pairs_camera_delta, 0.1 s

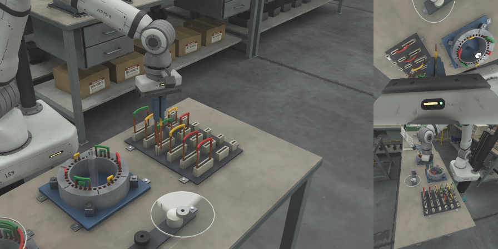R -75 -23 1126, -3 84 54, -90 22 -39, 4. Camera 1675, 3 -84 -54

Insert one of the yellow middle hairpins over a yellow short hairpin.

position x=-18 y=+5 z=-11 rotation rx=-0.3 ry=+8.4 rz=+5.4 grip=-4
